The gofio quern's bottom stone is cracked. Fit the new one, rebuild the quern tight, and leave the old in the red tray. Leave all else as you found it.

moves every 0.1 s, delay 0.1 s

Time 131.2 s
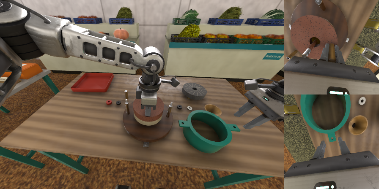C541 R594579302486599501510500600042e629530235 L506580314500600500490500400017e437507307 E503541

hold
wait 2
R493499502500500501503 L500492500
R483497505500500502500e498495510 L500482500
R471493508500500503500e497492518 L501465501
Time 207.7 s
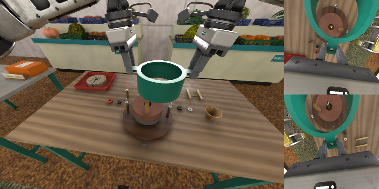C541 R538540322486599502514500599029e602505280 L489540330514599497486499401029e419508302 E503541

R489512506 L488511505
R496514503 L496513502
R500509501 L500509500
R501504500 L500503500
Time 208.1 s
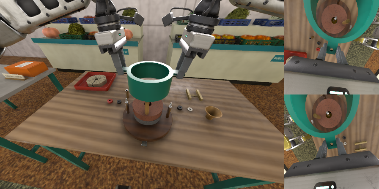C541 R532543325486599502514500599029e597505284 L482543332514599497486499401029e414511301 E503541

L500500500
L500500500
hold
hold
hold
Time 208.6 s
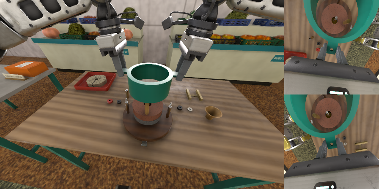C541 R532544325486599502514500599029e598506284 L482544333514599497486499401029e414511301 E503541

R500506500 L499506499
R500514501 L499514499500499500500
R500524501500500500500 L500524499
R501531500e504510501 L500531500
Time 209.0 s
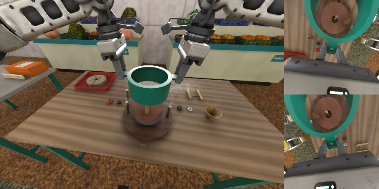C541 R532549326486599502513500599029e598507285 L482549332514599498487500401029e413513301 E503541

R500536500e505513501 L500535500
R500536500e504514502 L500536500
R500537500e504515502 L500537499
R500535500e503514502 L500535499
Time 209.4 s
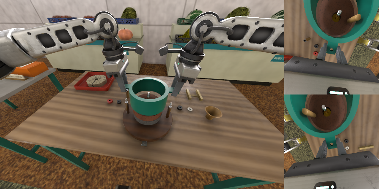C541 R532564326486599502513500599029e600513285 L482564332514599498486499401029e411520302 E503541

R500530500 L500530499
R501523500 L500523500
R500517500 L500517500
R500513500 L500513500
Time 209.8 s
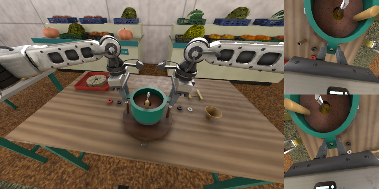C541 R532577326486599502513500599029e601519286 L482577332514599498487499401029e410526302 E503541

R500510500 L500510500
R500509500 L500509499e498501499
R500506500
hold
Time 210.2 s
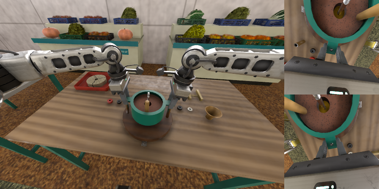C541 R532581325486599502513500599029e601521287 L482581332514599498487499401029e409528302 E503541

L500499500
hold
R500500501 L500500500
R500503501 L500503500
R500507500 L500506500
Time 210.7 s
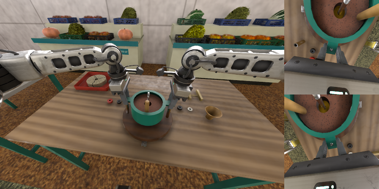C541 R532582326486599502513500599029e601522287 L482582332514599498487499401029e409528302 E503541

R500508500 L500508500
R500506500 L500506499
R500504500 L500503499
L500501500
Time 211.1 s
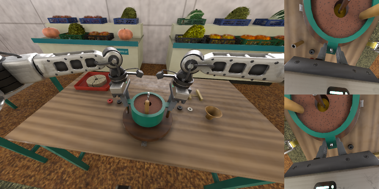C541 R532585326486599502513500599029e601523287 L482585332514599498487499401029e409529302 E503541

L500500500
hold
hold
R500500500500500500513 L500500500500500500513
hold
